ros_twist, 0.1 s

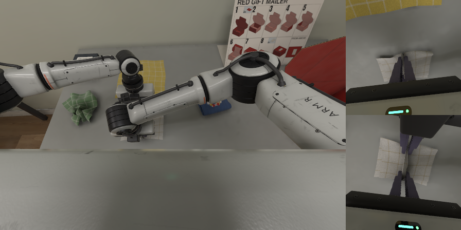R 336 128 16, 21 2 -98, 6 -100 0, 11. L 417 133 16, -20 -1 -98, 6 -100 0, 7. Base. Head 0 62. Camera 134 0 566, 47 0 -88, 0 -100 0

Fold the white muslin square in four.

right_twist: {linear: {x: 0.001, y: 0.004, z: 0.000}, angular: {x: -0.04, y: 0.03, z: -0.04}}
right_gripper: {position: 0.006}
left_twist: {linear: {x: 0.000, y: 0.004, z: 0.000}, angular: {x: 0.00, y: 0.00, z: 0.00}}
left_gripper: {position: 0.001}
cmd_vel: {linear: {x: 0.000, y: 0.000}, angular: {z: 0.00}}
head: {pan: 0.00, tilt: 0.00}
